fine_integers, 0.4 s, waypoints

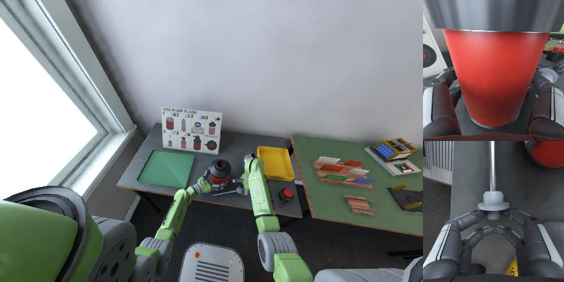R 476 -133 34, 0 -1 -100, 95 31 -1, 14, tips 19 -14 145, 18 16 145, -18 4 141, -18 -5 141. L 526 30 57, 71 -69 -13, -70 -71 0, 103, tips 18 61 148, 18 -59 147, -18 -58 147, -18 60 147. Base. Camera 111 12 856, 65 11 -75, 16 -99 0
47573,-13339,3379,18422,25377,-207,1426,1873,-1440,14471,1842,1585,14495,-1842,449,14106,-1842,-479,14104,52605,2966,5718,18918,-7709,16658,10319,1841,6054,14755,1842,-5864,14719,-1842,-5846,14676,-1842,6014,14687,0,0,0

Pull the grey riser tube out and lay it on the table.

47535,-13338,2684,18349,25357,-128,59,1872,1663,12668,1942,-2911,11396,-1842,-2722,11836,-1842,2695,11847,52525,2921,5738,18943,-7677,16715,8814,1843,2107,14584,1842,329,13419,-1842,218,13540,-1842,-258,13567,27,21,2
